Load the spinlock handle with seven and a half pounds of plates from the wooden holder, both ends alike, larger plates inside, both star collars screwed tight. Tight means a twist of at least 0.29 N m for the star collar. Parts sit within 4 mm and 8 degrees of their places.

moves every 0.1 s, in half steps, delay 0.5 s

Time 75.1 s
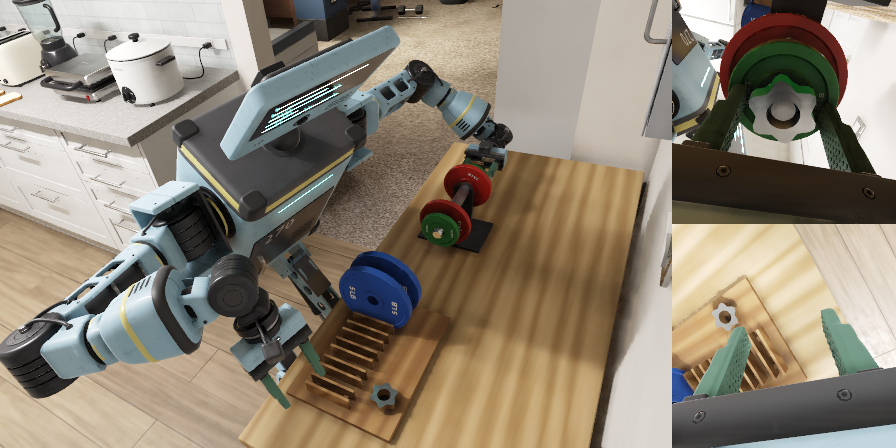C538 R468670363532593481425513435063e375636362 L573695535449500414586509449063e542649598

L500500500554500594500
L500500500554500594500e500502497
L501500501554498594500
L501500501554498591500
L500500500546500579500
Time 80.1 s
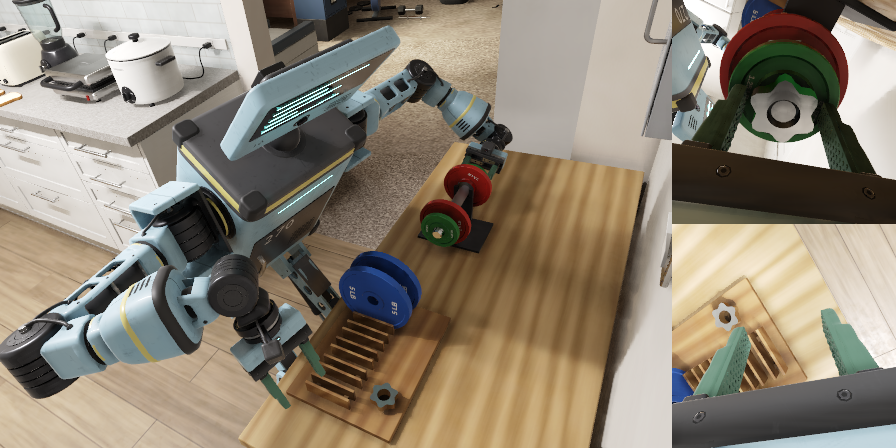C538 R468670362532593481425513435063e375636362 L573695534449500414582529451063e542649598

L500500500555498593500
L499500499555498593500
L499500499553498592500
L500500500545498578500
L500500500533500559500
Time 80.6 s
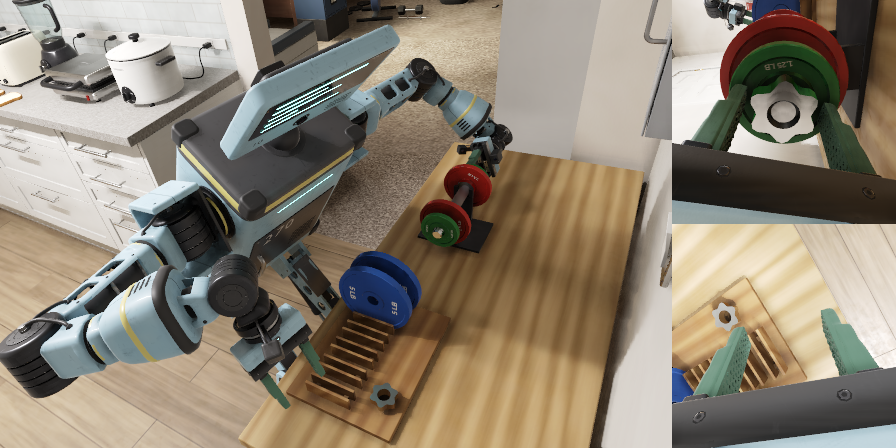C538 R468670363532593481425513435063e375636362 L573696534448500414519597488063e543647597

L500500500519500534500
hold
hold
L500500500500500500460
L500500500500500500460
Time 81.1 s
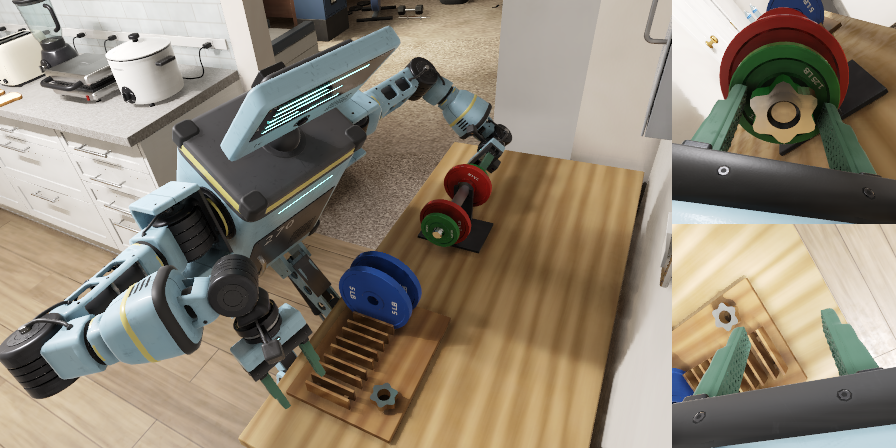C538 R468670362532593481425513435063e375637362 L573696534449500414444576533063e543647597

L500500500500500500460
L500500500500500500460
L500500500496500493490
L500500500477500459490
L500500500456502424490
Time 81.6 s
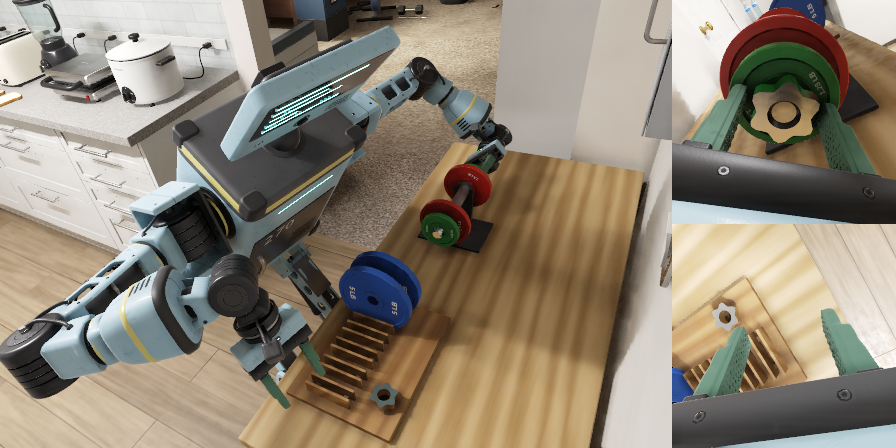C538 R468670363532593481425513435063e375637362 L573696534449500414437568537057e543647597

Re499500499 L500500500447502408500e496508504
L500500500446502406500
L500500500446500406500
L500502500446500406500
L500502500446502406500
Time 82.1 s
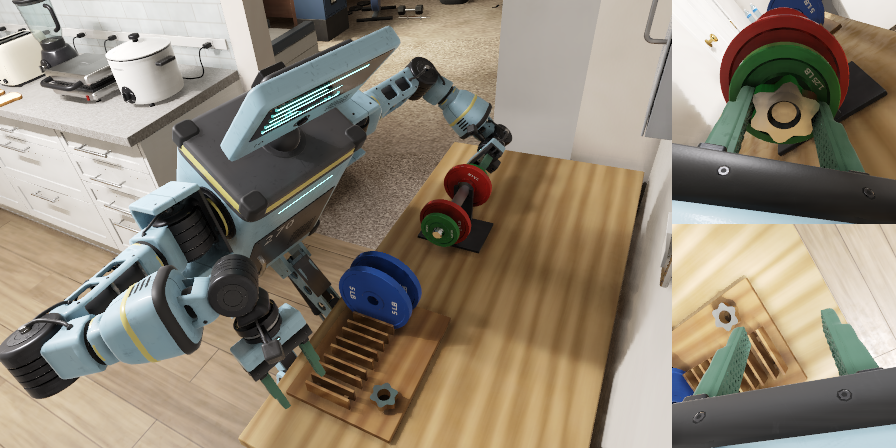C538 R468670363532593481425513435063e375637362 L573696534449500414453584528051e543647597

L500502500445502405500
Re499500499 L500502500443502406500e496508504
L500502500445502407500
L500500500446502406500
L500502500446502406500
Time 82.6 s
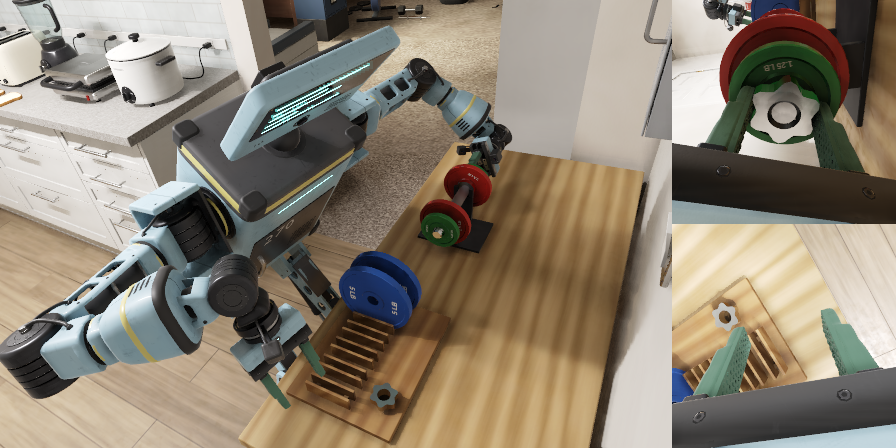C538 R468670362532593481425513435063e375636362 L573695534449500414539589477051e542648598

L500502500445502405500
Re499500499 L500500500447502408500e494510502
L500500500455502422500
L500500500465502440515
L500500500481502466514
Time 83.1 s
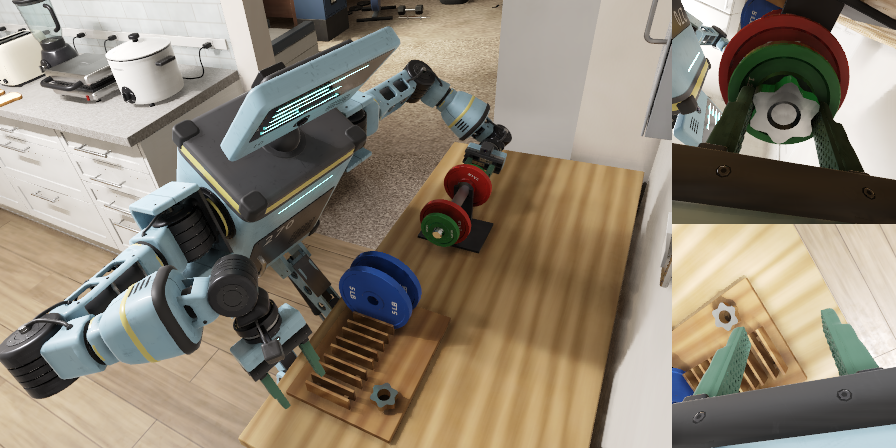C538 R468670363532593481425513435063e375637362 L573695534449500414586506449050e541649598

hold
L500500500500500497500
L500500500504500504500
L500500500523500541500
L500500500545500578500
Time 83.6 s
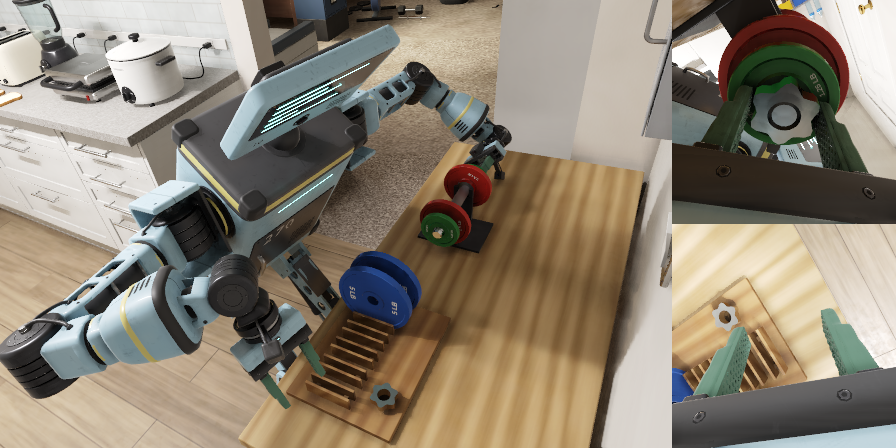C538 R468670362532593481425513435063e375636362 L573696534449500414562431463061e541650599

L500500500554500591500
L500500500554498594500
L500500500554498594500e500500497
L500500500554498594500
L500500500555498593500
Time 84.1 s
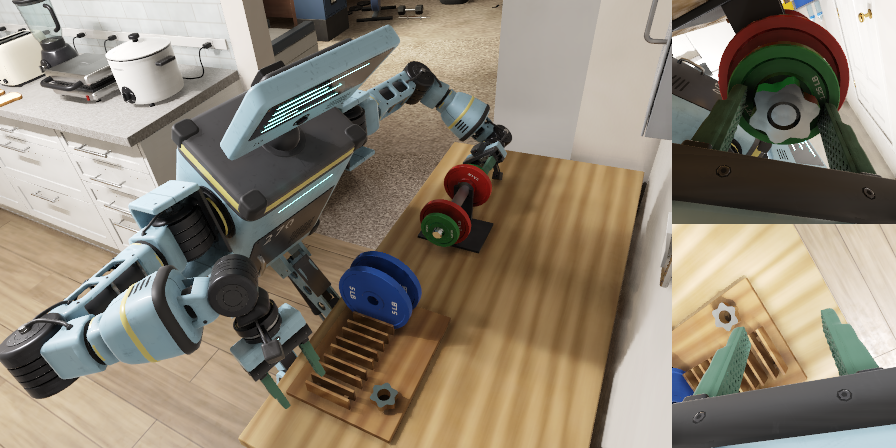C538 R468670363532593481425513435063e375636362 L573696534449500414574449456063e541650599

L500500500555500595500
L500498500554500594500
L500500500554498594500
L500500500555498593500e499500499
L500500500555500593500
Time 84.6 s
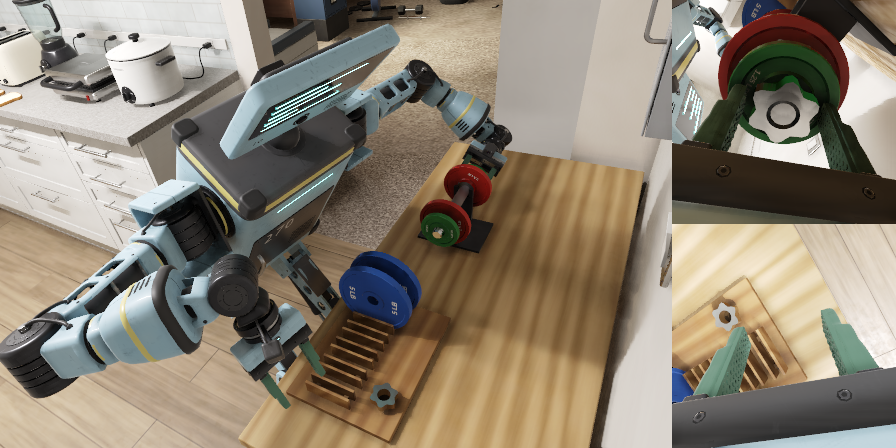C538 R468670363532593481425513435063e375636362 L573696534449500414575548455063e542649598

L500500500554498594500
L500502500553498592500
L500500500545500578500
L500500500536500559500
L500500500519500534500
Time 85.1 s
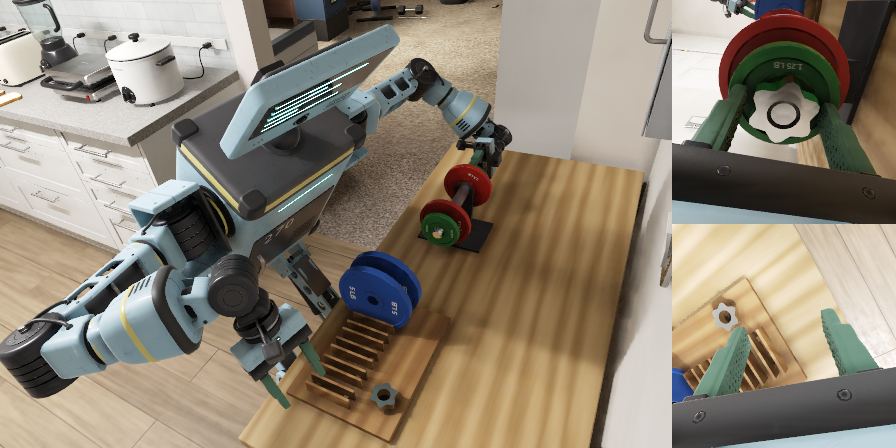C538 R468670363532593481425513435063e375636362 L573695534449500414502600499063e543647597

hold
L500500500501500501500
L500500500501500499460
L500500500499500499460
L500500500500500500460
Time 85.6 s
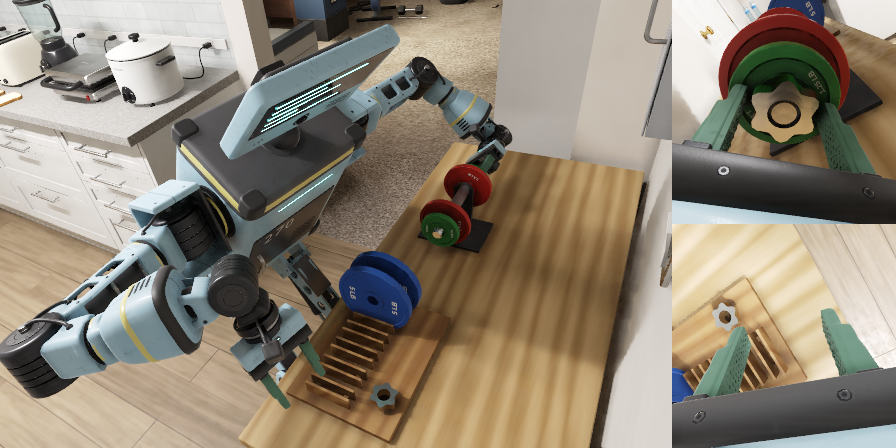C538 R468670363532593481425513435063e375636362 L573696534449500414438570537063e543646597

L500500500500500500490
L500500500500500500490
L500500500500500500490
hold
hold
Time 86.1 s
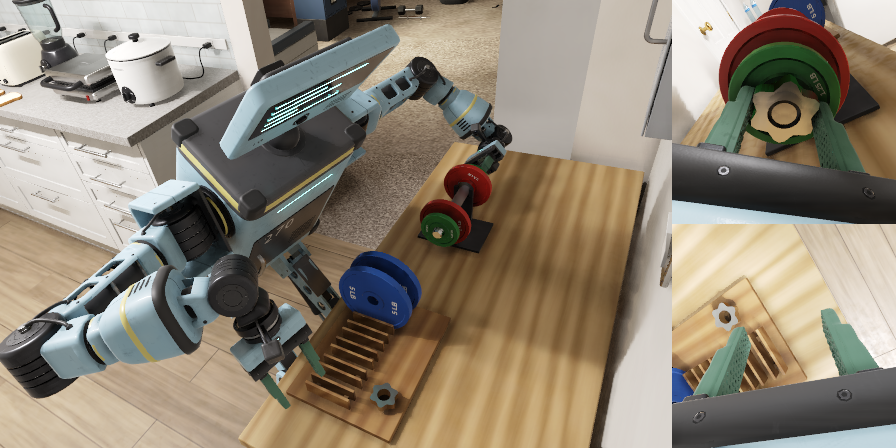C538 R468670363532593481425513435063e375636362 L573696534449500414437568538051e544646597

hold
hold
hold
Re494490502
hold
Re498482504
Re497476505
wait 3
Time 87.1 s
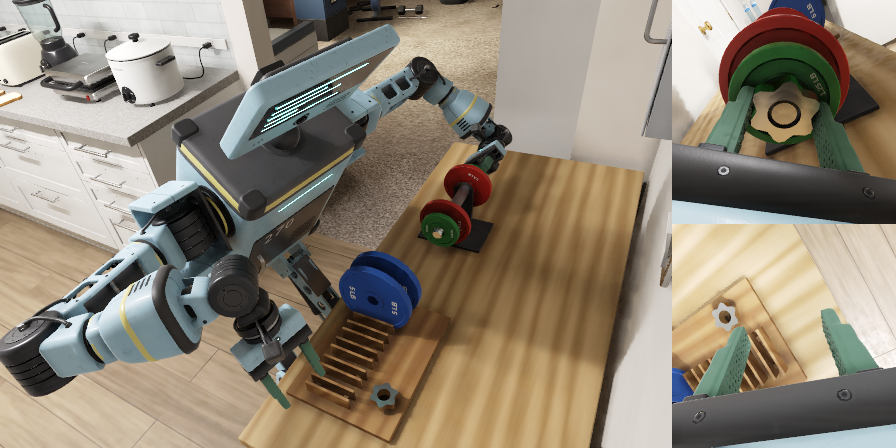C538 R468670362532593481425513435063e375635362 L573696534449500414437568538051e543646597

R503512503503500500500e500498500 L499500499477500459500e496506504
R505524506507500502500 L499500499452500419500
R505528509515498508500 L499500499446502406500
R502534511523496514500 L499500499446502406500
R502538514529496514500 L499500499446502406500
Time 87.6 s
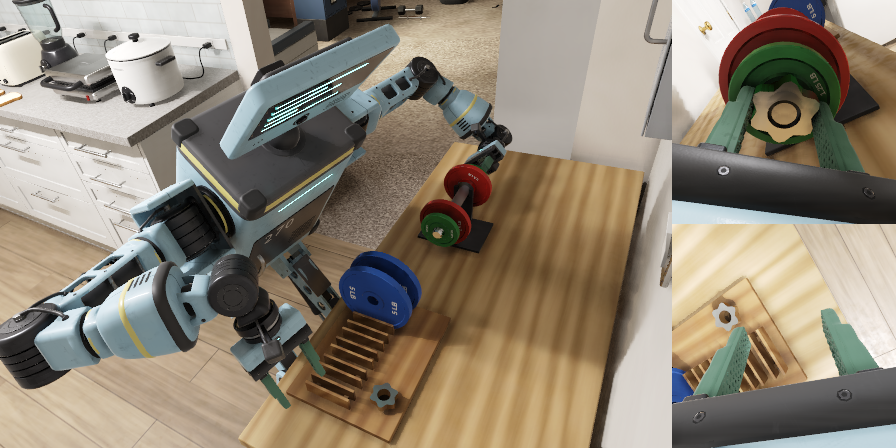C538 R468670362532593481425513435063e374632363 L573696534449500414437568538051e543646597

R500538516530496516500 L499502499445502405500
R502538517530496516500 L499502499443502406500
R505538517530496519500 L499502499445502407500
R507536517529496520500 L499500499446500406500
R510534520529496520500 L501500499445500405500
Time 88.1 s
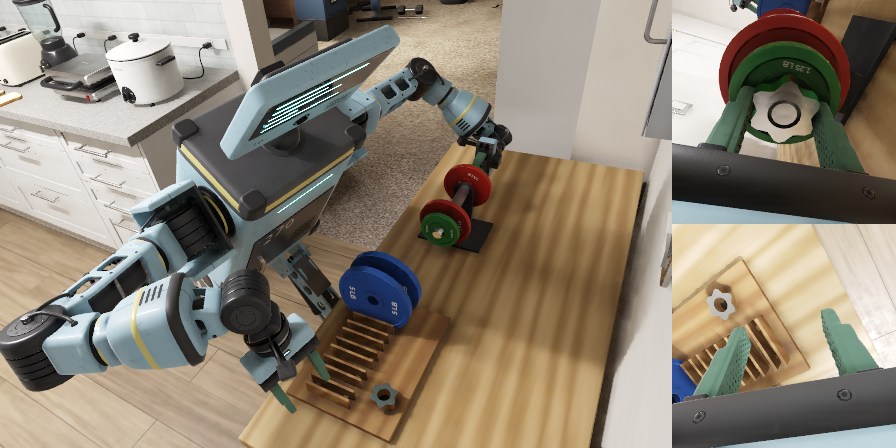C538 R469678365525597495425516435063e377632362 L573695533449500414504600498050e543647597

R514532522529498520500e554500489 L501500499446502406500e491514505
R517532522527498521500 L501500499446502406500
R524528524526498523500 L500500500445502405500
R530528524524498524500 L500500500446502409500
R537526526524498527500 L500500500455502422500e497508500
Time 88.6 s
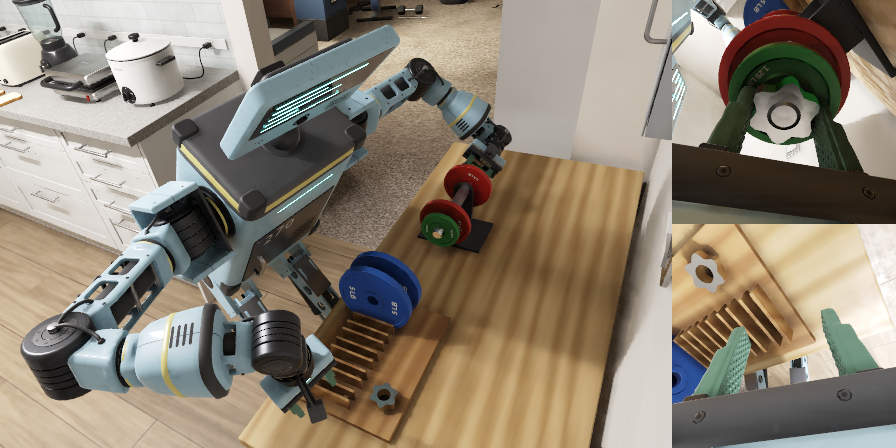C538 R471688370508597524424522438063e387634359 L572696533449500414576546455049e542647598

R541524528522500528500 L500500500465502440514
R545522527521502527500 L500500500481502466500
R548522524520502528500 L500502500495502488500
R550522523518504529500
R547522523518506529500 L500500500
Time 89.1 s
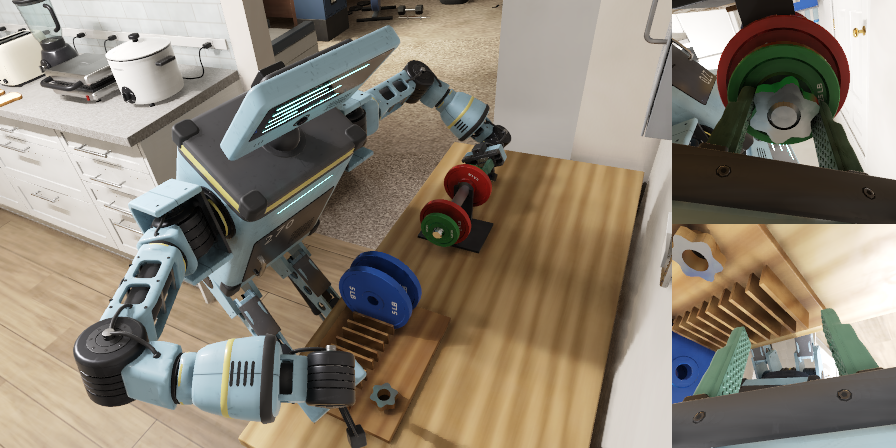C538 R477696376487587548421520442063e405636356 L572696533449500414574449457049e541649599

R539522516515506526500
R529522512513506523500 L499500501504500507500
R517520507508504515500 L500500500523500541500
R505516503502502506500 L500500500544498576500
R501508501 L500498500553498590500
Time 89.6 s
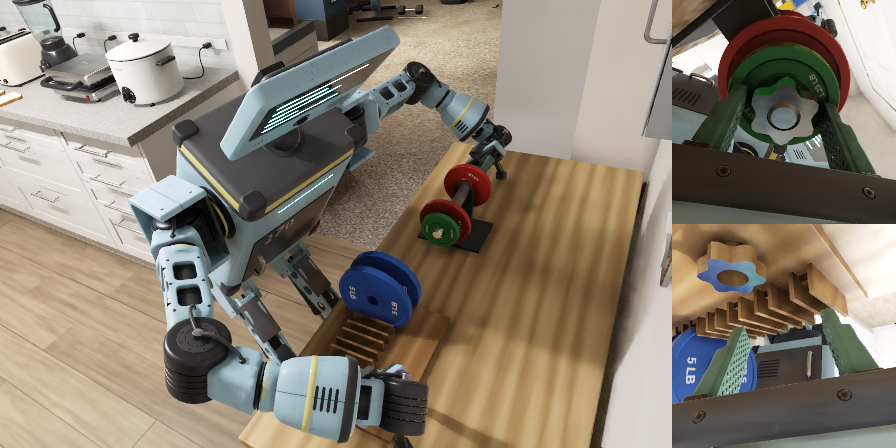C538 R490702383466569565415508447063e432644360 L572696533449500414560429464063e541650599

L500498500554500594500e500498497
L500500500554500594500
L500500500554498594500
R500502500 L500500500555498595500
L500500500555500595500
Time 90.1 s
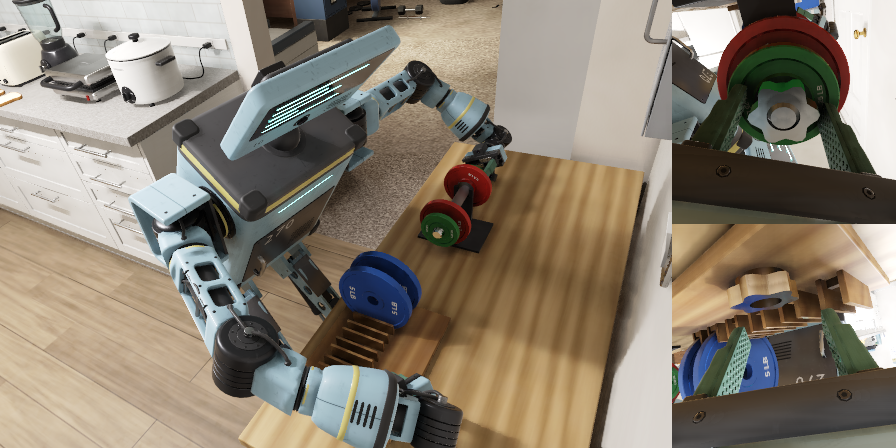C538 R496707385460557571413500451063e446653367 L572696533449500414581467452063e541649598

L500500500555500593500
L500500500555498593500e499500499
L500500500555498595500
L500500500555498595500
L500500500554500594500
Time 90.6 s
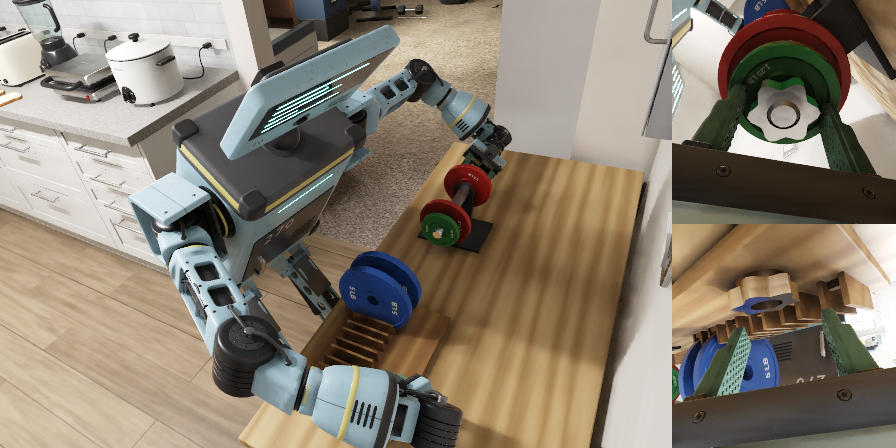C538 R496708386460557571413500451063e447653367 L572695533449500414565565461063e542648598

L500500500554500591500
L500500500549500582500
Re500502500 L500500500540498569500e497502503
Re504492502 L500500500523498541500
hold
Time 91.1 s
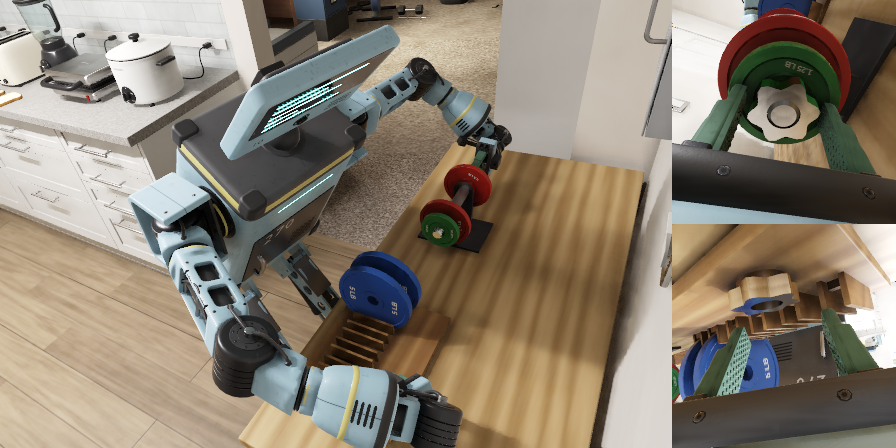C538 R496708386460557571413500451063e447653367 L572696533449500414484598510063e543647597

hold
L500500500500500500460
L500500500500500500460
L500500500499500499460
L500500500499500499460
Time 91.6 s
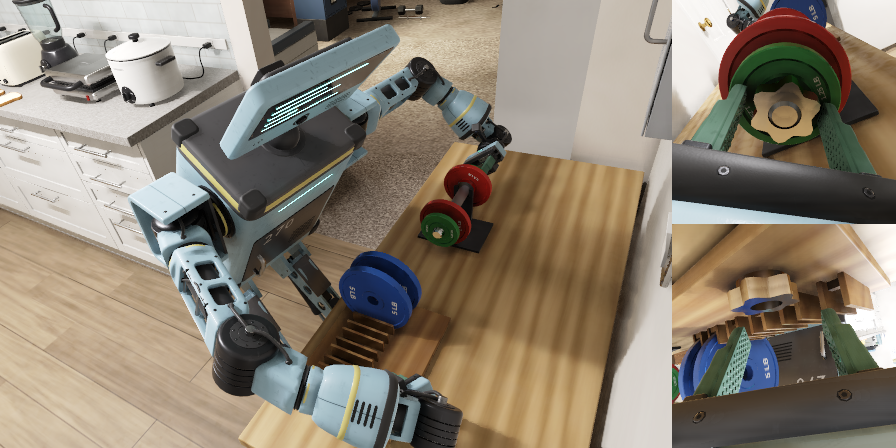C538 R496708386460557571413500451063e447653367 L572695533449500414434564539063e543647597

L500500500500500500490
L500500500500500500490
L500500500500500500490
hold
hold
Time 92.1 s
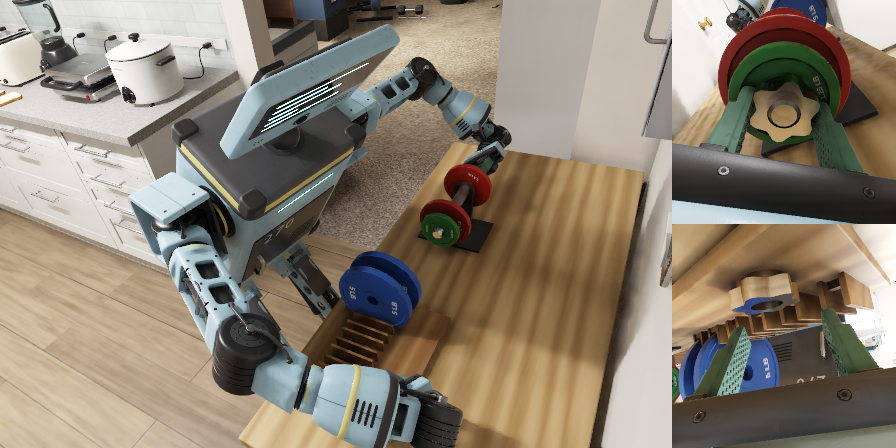C538 R496708386460557571413500451063e447652367 L572696533449500414434564539049e543647597

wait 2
R504506502 L500500500477502459500
R508512506500498500500 L499500499454502418500
R508524509 L499500499447502408500
R507530507 L499500499447502408500
R503528503e507510507 L499500499446502406500e496508504
R500520500500500500460e507512505 L499500499445502405500
R500508500500500500460 L497502500445502405500
R500502500500500500460 L497502500446502406500
R500500500500500500490 L499502499446502406500
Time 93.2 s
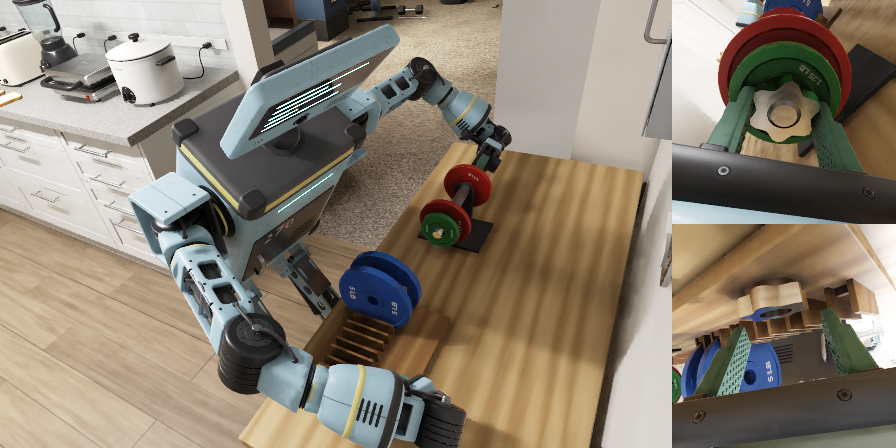C538 R497711387459557571413500450063e449654368 L572696533449500414473595516049e543647597

R500500500500500500490 L499502499446502406500e496506501
R500500500500500500490 L499502499448502405500
L499502499448502405500
L499502499446502406500
Re501500501 L499502499446502406500e497510503
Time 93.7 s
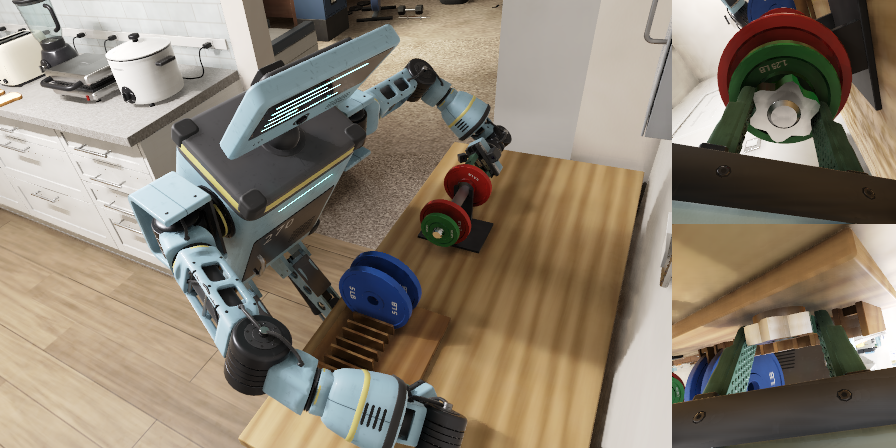C538 R497715387459557571413500450052e450657370 L572695533449500414557575466049e542648598

R500492500 L499504499452502416500
R500480500 L499504499462502430514
R501466499 L500504500480502459500
R501458499 L501500499494502487500
R500464500
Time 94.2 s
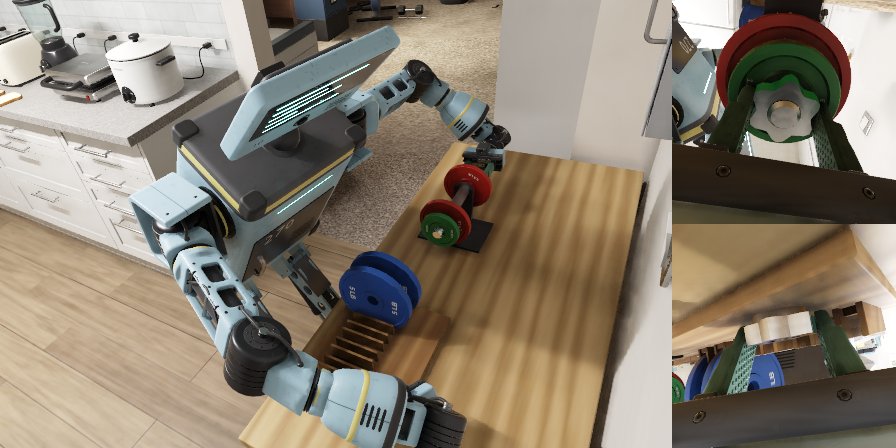C538 R497715387459557571413500450052e450657369 L572695532450499414585480451049e541649599

R500474500
R500486500
L500500500504500507500
L500500500523500541500
L500500500544498576500
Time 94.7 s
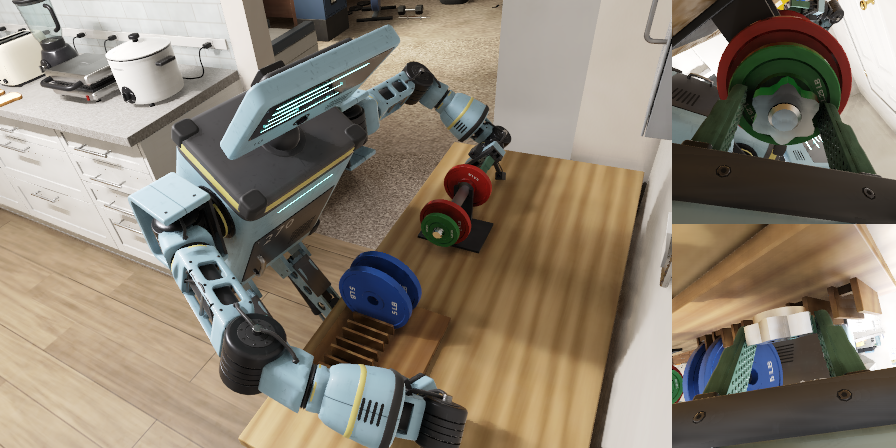C538 R497709387459557571413500450052e449653368 L572696532449500414561429464063e540650599

L500500500554498591500
L500500500555500593500e499498499
L500500500554500594500
L500500500554498594500
L500500500554498594500
